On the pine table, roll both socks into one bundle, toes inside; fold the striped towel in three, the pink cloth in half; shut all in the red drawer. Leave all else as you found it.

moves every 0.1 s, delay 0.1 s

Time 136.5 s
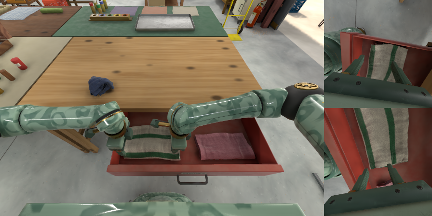C555 R514630299493600500500500600050e592559298 L461625300500600500509500600076e389561286 E500554

R525472503501499513500 L482454522500517501500
R528478503502499514490 L479459528500517502507
R530486502502499514500 L476468535501516502500
R531494501503499513495 L473477542502515503511
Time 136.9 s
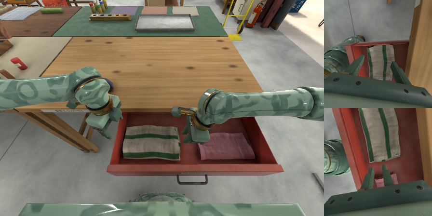C555 R525618300473596502500498600024e614556284 L452605311499600501534500594083e384547286 E500554

R530500500504500512500 L471485545502513504500
R530504499504500511495 L471490546502511504506
R530506498504499510500 L471492548503511504500
R530506498505499510495 L471492548503511505506
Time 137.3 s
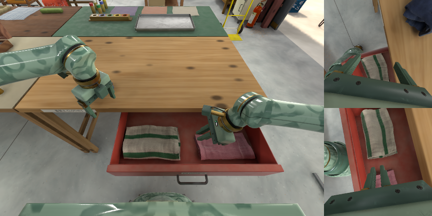C555 R539619299456590506499493600014e628554263 L440599332494600505551499586095e384540287 E500554

R530505498504499511500 L471492548503511505500
R530505498504499511500 L471492548503511504506e509496508
R531505499505499510500 L470492548504511504500
R530505499505499510493 L471493546504511505503
